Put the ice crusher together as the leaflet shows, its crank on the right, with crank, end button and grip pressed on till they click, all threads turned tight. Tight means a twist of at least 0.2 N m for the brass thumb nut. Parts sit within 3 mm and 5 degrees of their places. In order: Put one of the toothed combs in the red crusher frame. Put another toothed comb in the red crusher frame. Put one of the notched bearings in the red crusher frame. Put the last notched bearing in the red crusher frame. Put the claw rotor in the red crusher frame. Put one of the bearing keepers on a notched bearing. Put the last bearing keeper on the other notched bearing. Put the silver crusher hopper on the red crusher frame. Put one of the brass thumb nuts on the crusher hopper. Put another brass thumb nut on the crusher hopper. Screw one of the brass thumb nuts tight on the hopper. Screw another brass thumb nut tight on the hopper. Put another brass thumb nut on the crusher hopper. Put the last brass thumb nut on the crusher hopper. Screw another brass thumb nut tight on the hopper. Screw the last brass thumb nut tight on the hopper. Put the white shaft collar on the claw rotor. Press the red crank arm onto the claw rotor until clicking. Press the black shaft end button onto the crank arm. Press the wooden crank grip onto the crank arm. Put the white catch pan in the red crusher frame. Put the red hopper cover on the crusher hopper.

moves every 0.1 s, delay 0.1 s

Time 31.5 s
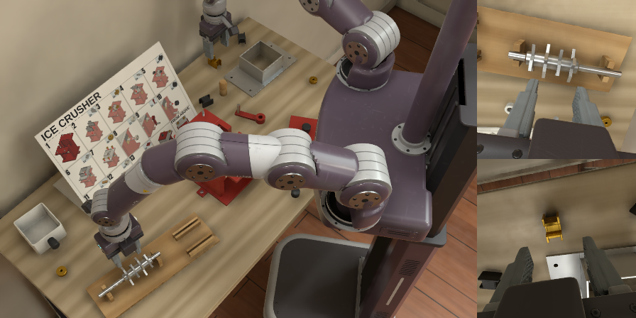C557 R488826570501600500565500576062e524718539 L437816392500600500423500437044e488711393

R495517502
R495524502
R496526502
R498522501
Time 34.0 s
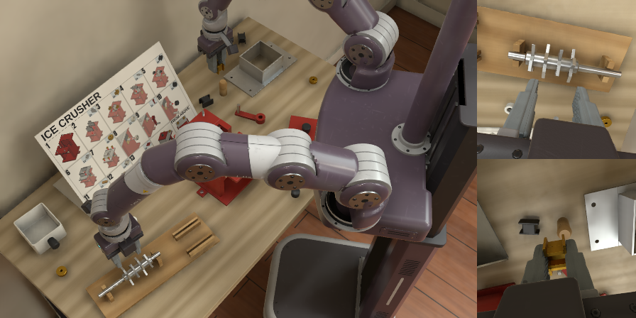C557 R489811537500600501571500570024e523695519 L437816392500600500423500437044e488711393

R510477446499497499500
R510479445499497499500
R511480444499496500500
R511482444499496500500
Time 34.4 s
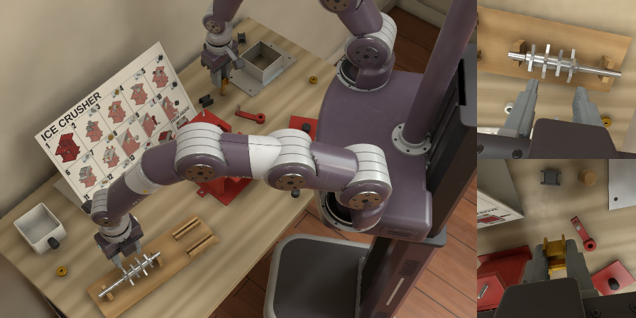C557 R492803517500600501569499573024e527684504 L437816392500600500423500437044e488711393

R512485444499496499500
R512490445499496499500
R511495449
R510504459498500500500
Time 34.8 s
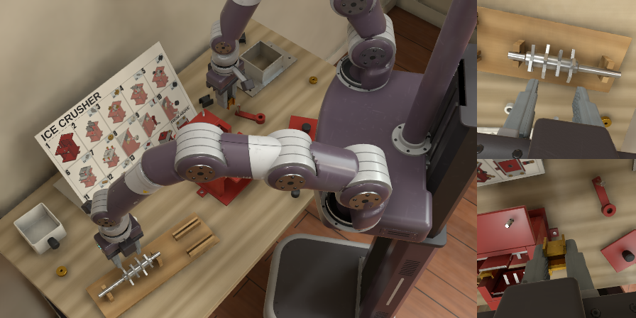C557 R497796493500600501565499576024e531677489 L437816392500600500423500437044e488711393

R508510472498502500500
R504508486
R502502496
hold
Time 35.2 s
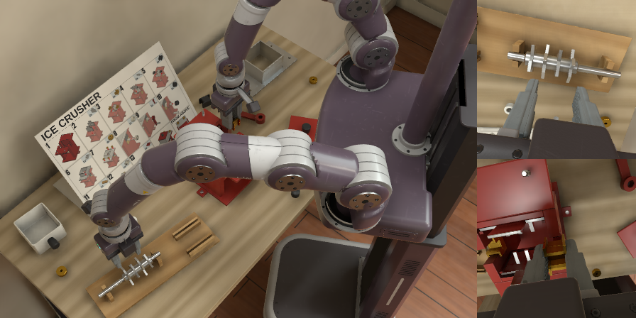C557 R500798477500600500565500576024e531679481 L437816391500600500423500437044e488711393

hold
R501499500
hold
R501500500
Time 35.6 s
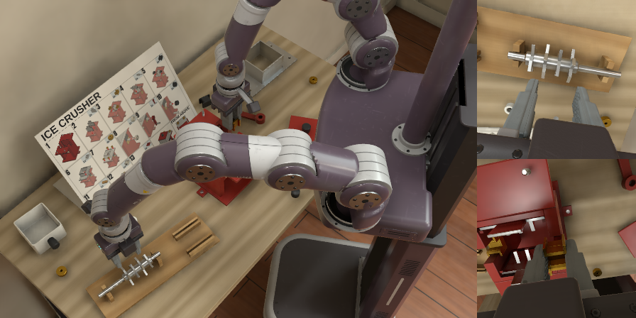C557 R500798477500600499565500576024e531679481 L437816392500600500423500437044e488711393

R503503498
R504507496501500500500
R504508497
R502507499
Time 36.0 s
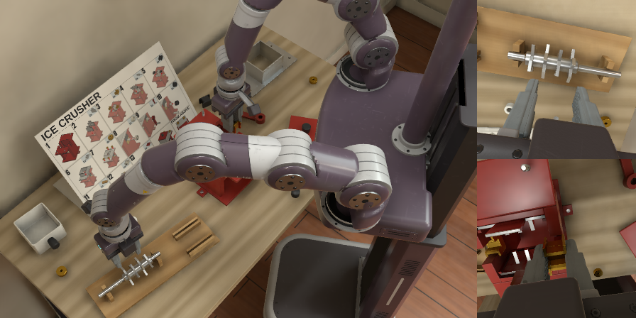C557 R501800476501600500565500576024e530680480 L437816392500600500423500437044e488711393

R501507501
R501506501
R501504501
hold
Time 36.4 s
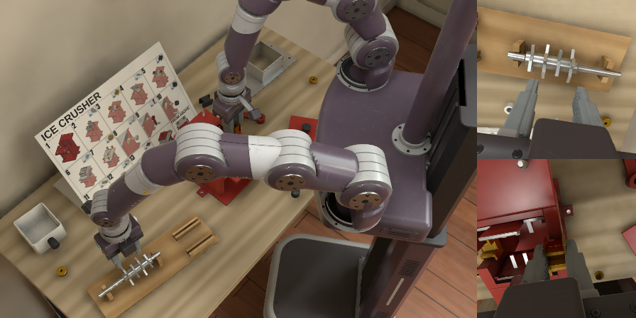C557 R501803475501600500565499576024e528682480 L437816391500600500423500437044e488711393

hold
R501502501
R501501502
hold
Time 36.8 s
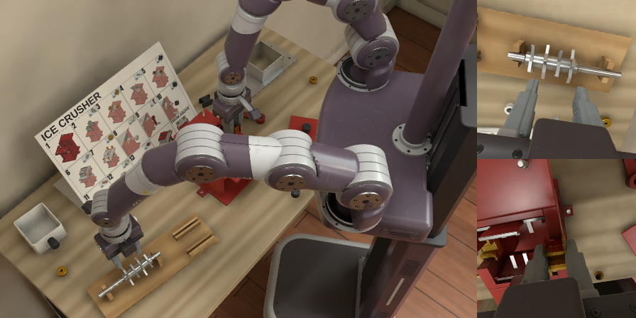C557 R501803475501600500565499576024e528682480 L437816391500600500423500437044e488711393

R500501501
R500501500
R501501499 L501499501
hold
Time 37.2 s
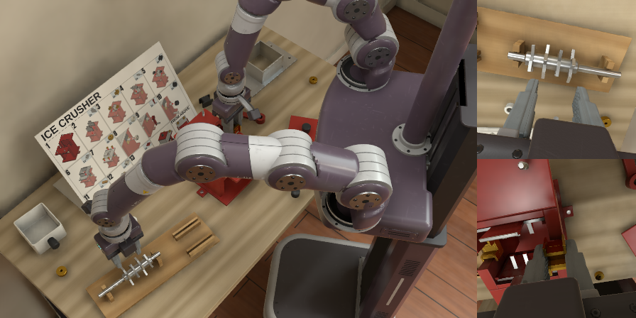C557 R501803475501600500565499576024e528682480 L437816392500600500423500437044e488711393

R502501499
R503501499
R503501500
R503501502
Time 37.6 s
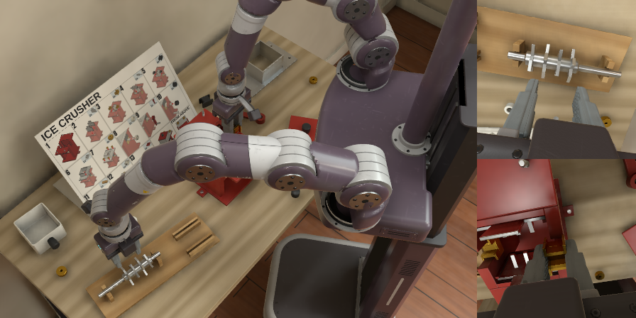C557 R501803475500600500565500576024e528682480 L437816392500600500423500437044e488711393

hold
R501501502
hold
R501502501
R501503501
R501504500
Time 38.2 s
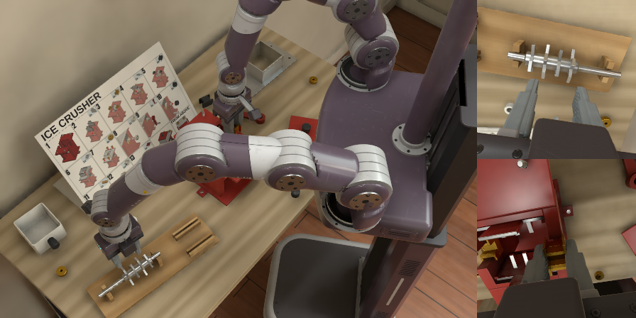C557 R501803475500600500565499576024e528682480 L437816392500600500423500437044e488711393

hold
hold
R501498501
R501493501
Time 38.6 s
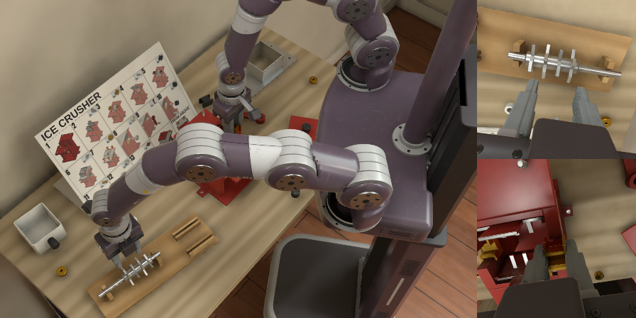C557 R501803475501600501565499576024e528682480 L437816392500600500423500437044e488711393

R501489500
R502489500
R502492500
hold
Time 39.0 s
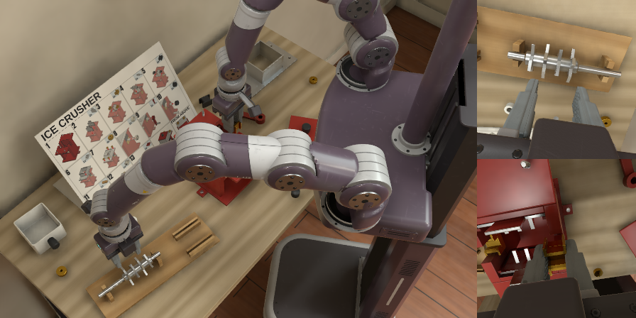C557 R501799475500600500565500576024e530679480 L437816392500600500423500437044e488711393

hold
hold
hold
hold
R502499502
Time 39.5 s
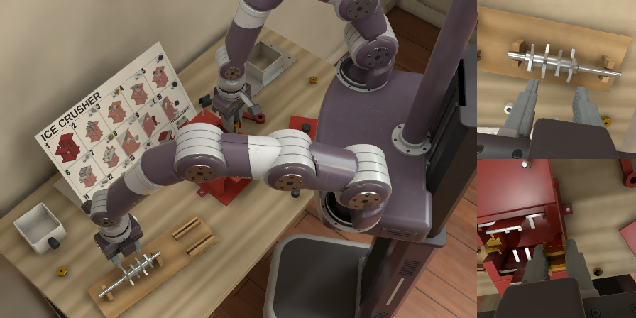C557 R501799475500600500565500576024e531679480 L437816392500600500423500437044e488711393

hold
R501500501
hold
hold
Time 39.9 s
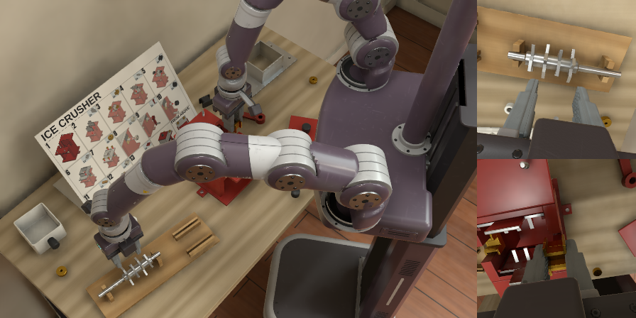C557 R501799476500600500565500576024e531679480 L437816392500600500423500437044e488711393

R501501500500499500500
R501504500
R501506500
R501506500
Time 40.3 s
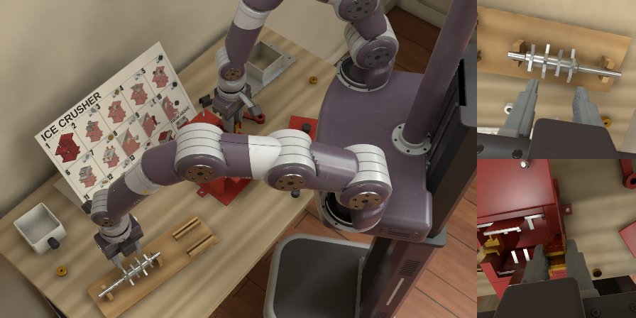C557 R501800475501600500564499577024e530680480 L437816392500600500423500437044e488711393

R501507501
R502507501
R501504500
hold
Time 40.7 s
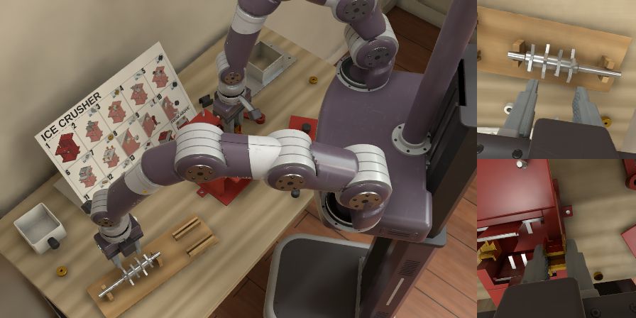C557 R501804476501600500564499577024e528682480 L437816392500600500423500437044e488711393

hold
R501512501
R501524501
R501526500
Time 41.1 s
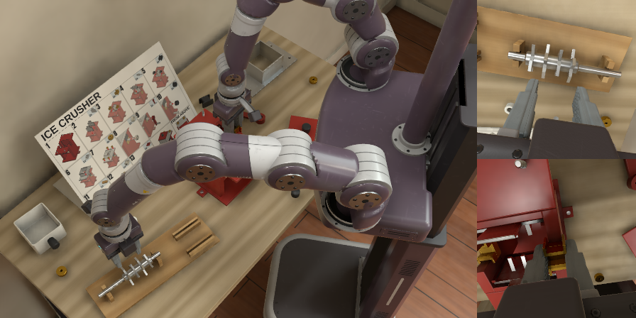C557 R501806475501600500564500577024e526684480 L438816392500600500423500437044e488711393

R502521500
R502511500
hold
hold
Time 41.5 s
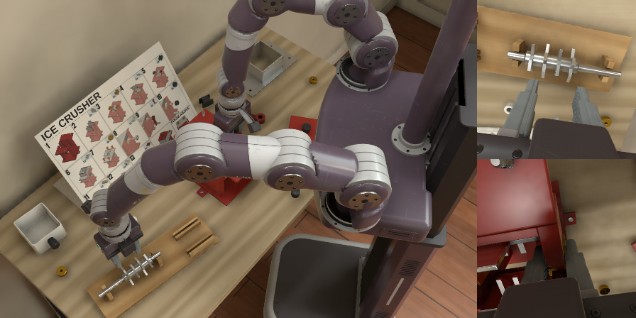C557 R501815475501600500564500577024e521691479 L437816392500600500423500437044e488711393

R501500501500500500510
R501500501500500500508
hold
hold
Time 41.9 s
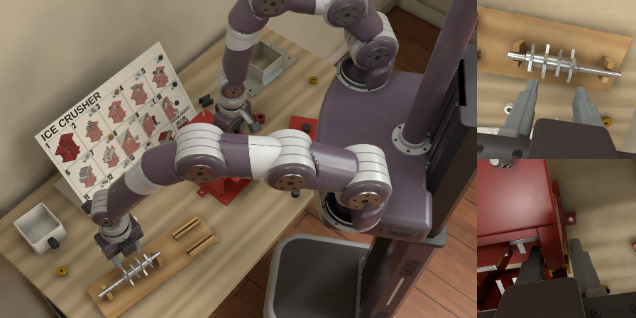C557 R501815475500600500564500577034e521691479 L437816392500600500423500437044e488711393

R501493500
R501482500
R501470502500496500500
R501461506500488500500
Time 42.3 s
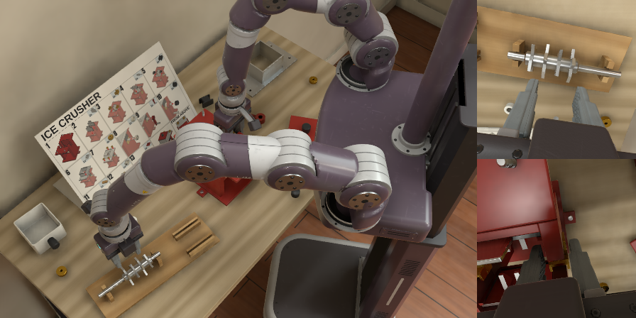C557 R501812475500600500564500577032e523689479 L437816392500600500423500437044e488711393

R499463519499479500512
R496474538499471500500
R491490551500468499500
R487506556500469499500
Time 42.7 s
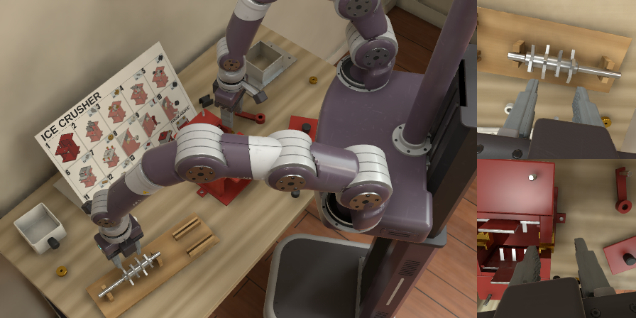C557 R501799481500600499545501589044e531678486 L438816391500600500423500437044e488711393

R483518555500471500500
R480525552501472501500
R479529549501473501500
R480532547501473501500
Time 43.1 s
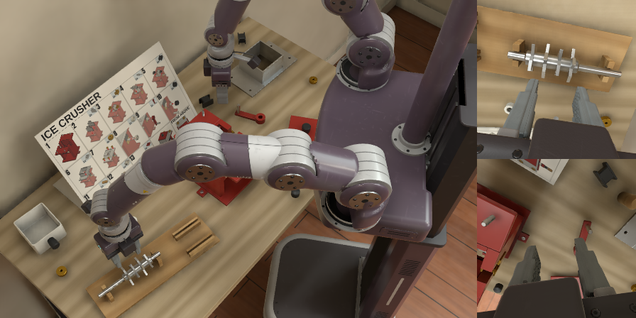C557 R493804507501600499496501600044e525685501 L437816392500600500423500437044e488711393

R482535544501475501500
R484537542501478501500
R487534536501482501500
R492528528501487501500
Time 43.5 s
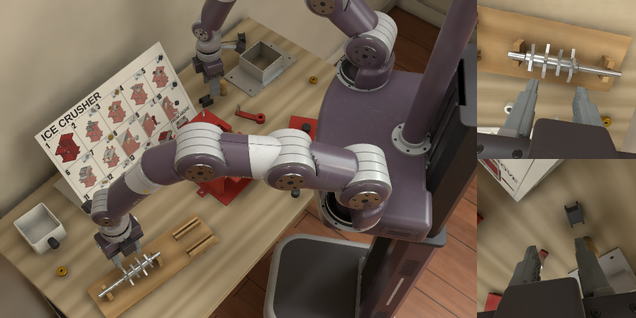C557 R484819526501600499460502592044e517702514 L437816392500600500423500437044e488711393

R496518519501492502500
R499508509
hold
hold
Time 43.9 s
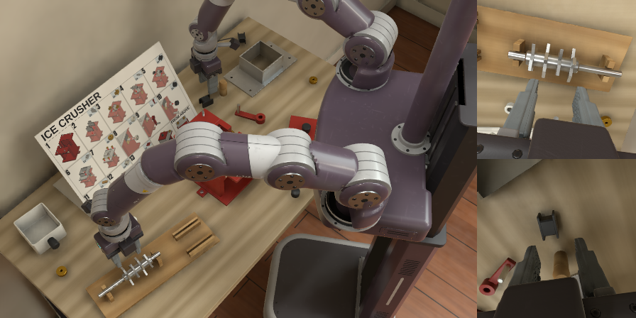C557 R482827534500600499448501586044e515711520 L437816392500600500423500437044e488711393

R501499500
hold
L501500499500500500469
L504506497
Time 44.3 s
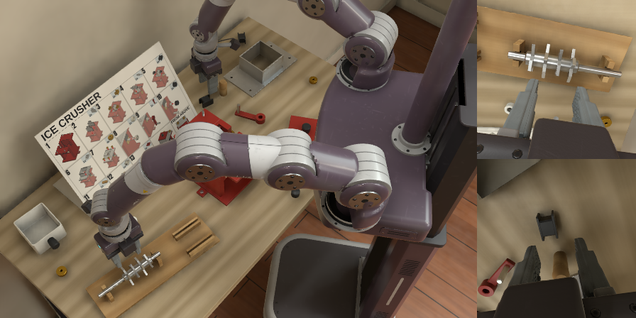C557 R482828534500600500448500586044e515711520 L437816392500600500423500437044e488711393

L506513494
L506519493
L505521494500500499500
L504519497
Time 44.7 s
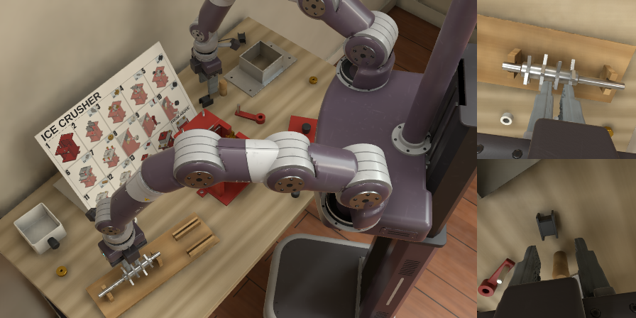C557 R482827534500600500448500586044e515711520 L439823389501600500423501437013e487714391

L502513499
L502507500
hold
hold
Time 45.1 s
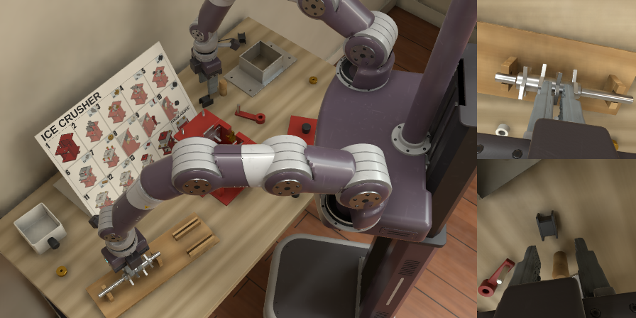C557 R482828534500600500448500586044e515711520 L440828389502600500423501437013e486719391

L501499499500500501487
hold
hold
hold
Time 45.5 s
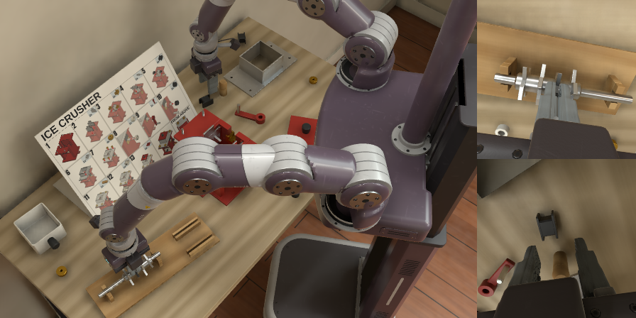C557 R482828534500600500448500586044e515711520 L440828389501600500423501437005e486719391

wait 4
L501498501
hold
hold
L501487501500501500500
L501474501500505500500
L503463505500519500500
L508458512500534500500
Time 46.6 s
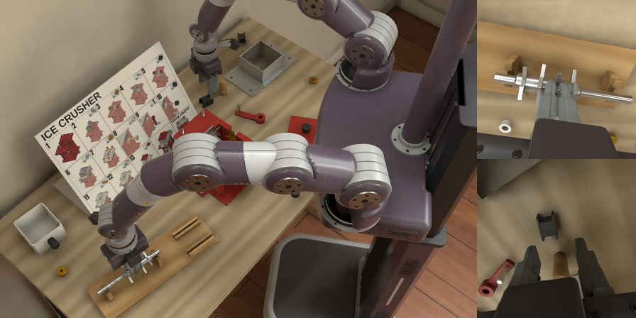C557 R482828534500600500448500586044e515711520 L440825389501600500422500438005e487715391

L516459524500544500500
L525465534500548499500
L531471541501547499500
L533474544501544499500
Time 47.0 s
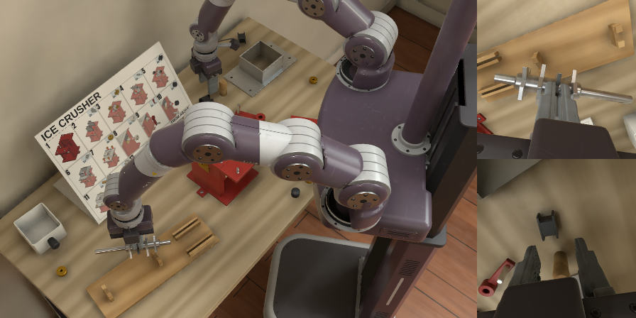C557 R482828534500600500448500586044e515711520 L446807398500600499400500495005e494699397

L533476544500541499500
L532476545500540499500
L531476545501539499500e521477525
L530475545501539499500e522479524
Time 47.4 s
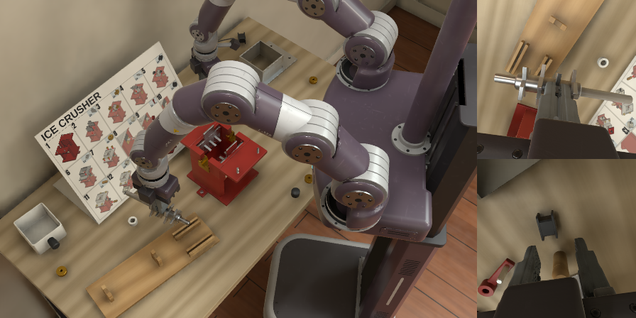C557 R482828534500600500448500586044e515711520 L460797418500600499417500555005e504686408

L530475546501539499500e523481523
L530475546500540499500e525485522
L529475546500541499500e524487521
L529478547501542499500e523490521
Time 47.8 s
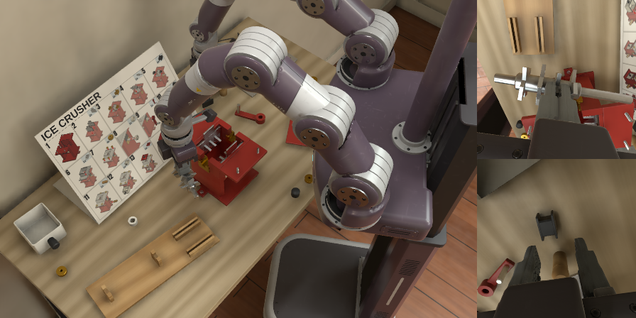C557 R482828534500600500448500586044e515711520 L473787437500600499462501592005e514677418

L529486548501545500500e519495522
L530496547501547500500e515502525
L528512541501543499500e508510527
L526526532501536499500e501517528
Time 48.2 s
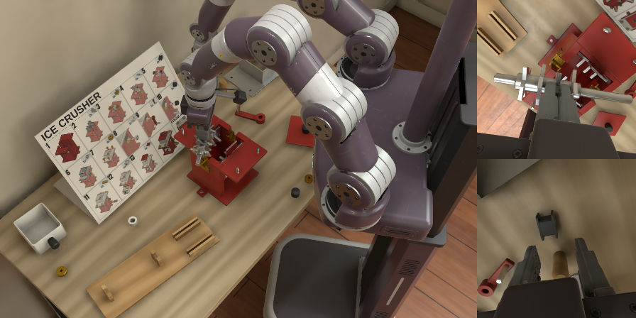C557 R482828535500600500448500586044e515711520 L485782458499600499527501596005e523675428

L520530521501527500500e498518524
L513525512501518500500e496516517
L507514504e496510509
L504504500500502500500e498504503
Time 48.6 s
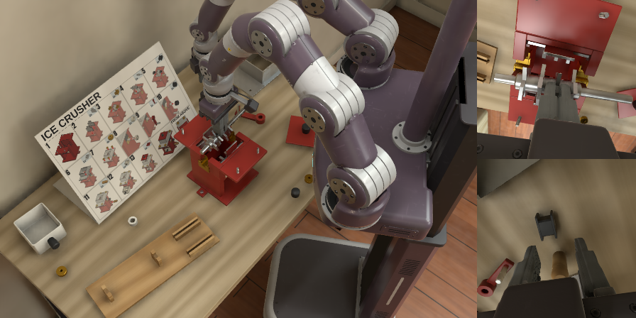C557 R482828535500600500448500586044e515711520 L493794468500600500564500577005e523681437

Le499501501
hold
hold
hold
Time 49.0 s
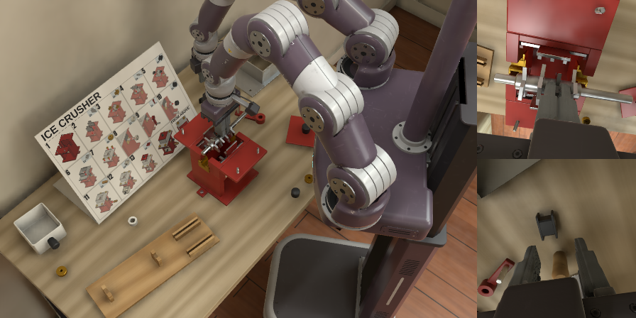C557 R482828535500600500448500586044e515711520 L494795469500600500565500576005e523682438

hold
hold
L501498498
hold
L501498498
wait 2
L501502499
L501506499
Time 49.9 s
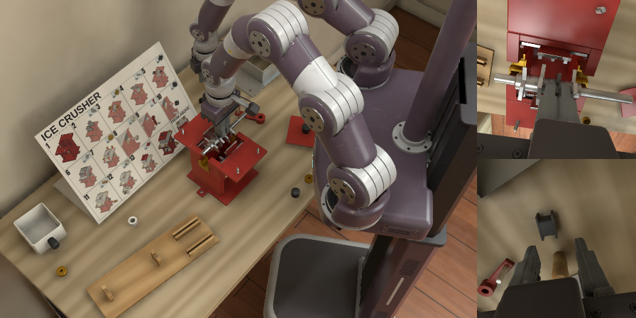C557 R482828535500600500448500586044e515711520 L494795468500600500565500576005e523682438

L501511499
L501514499
L501513498
L501510498
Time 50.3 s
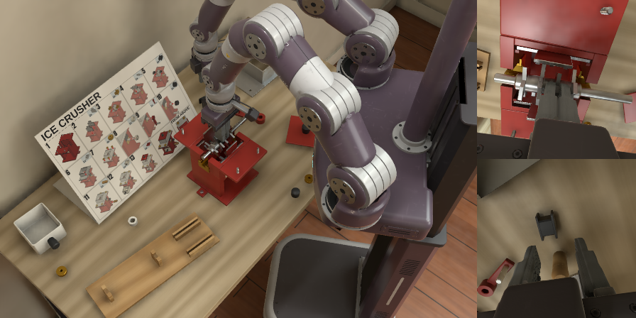C557 R482828535500600500448500586044e515711520 L494801469500600500565500576005e521686440

L501507499
L501505499
L501504499
L501504499
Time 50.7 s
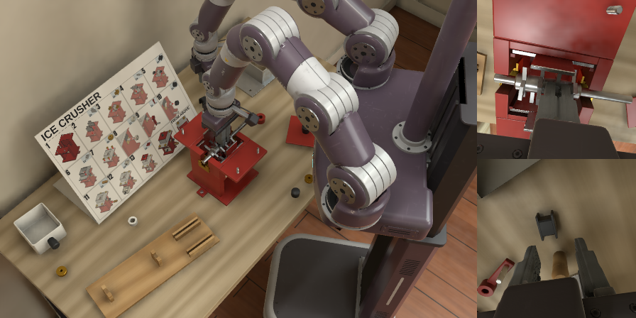C557 R482828535500600500448500586044e515711520 L494805468500600500565500576005e520689441

hold
hold
hold
L501503498
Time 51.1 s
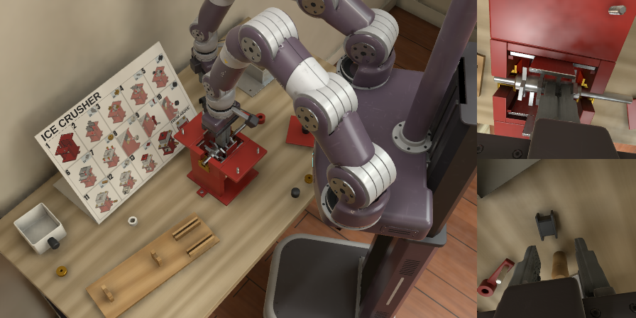C557 R482828535500600500448500586044e515711520 L494806468500600500565500576005e519690442

L501507498
L501505499
L501500499
hold
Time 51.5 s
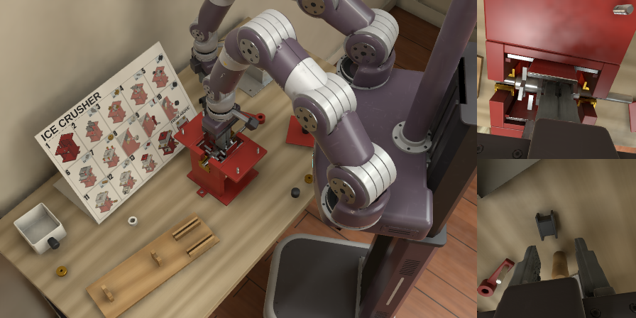C557 R482828535500600500448500586044e515711520 L494809468500600500565500576005e519691443

hold
R503498494500500499518 L501500499500501500510
R505497489 L501498499500501500508
R504497491 L501489498500500500500
L500478496500499500531
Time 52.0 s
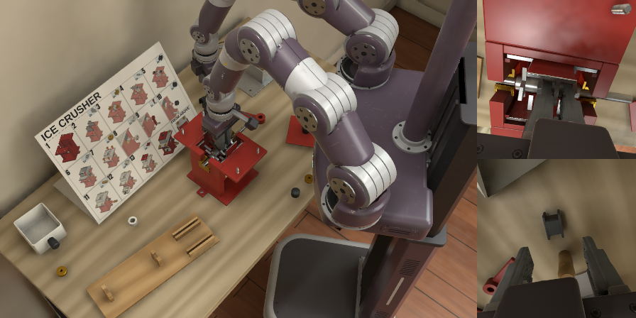C557 R483827532501600500448501586062e515710518 L494808468500600500566500575013e519691443

L499469489500498500500
L498463480500497500500
L500466466500495500500
L503472455500492500500
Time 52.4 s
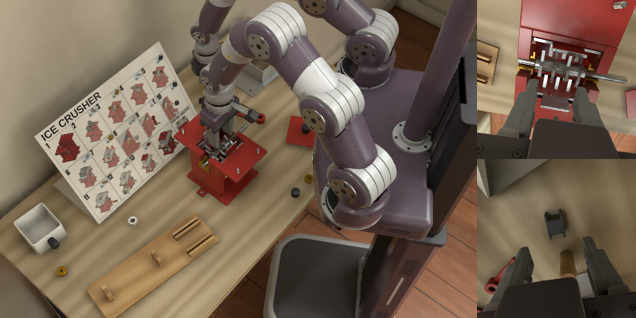C557 R483827532501600499448501586062e515710518 L493796464500600500564500577044e522682436

L508480448500491499500
L512486445499490499500
L515490445499489500500
L516492445499487500500
